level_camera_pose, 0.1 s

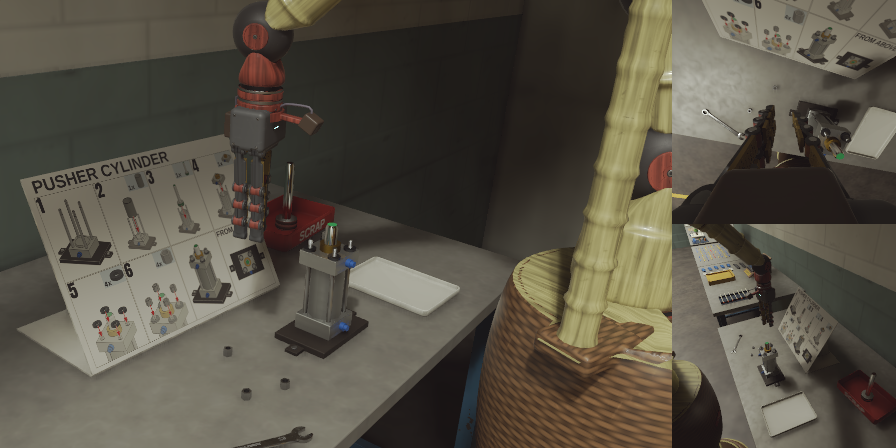R -85 420 1033, 0 100 1, 31 -1 95, 28. Base. Camera 641, 3 37 93, 100 -9 0
R479605508500600501531499595028 B500500500

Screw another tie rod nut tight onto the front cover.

R474614504500600501511499599028
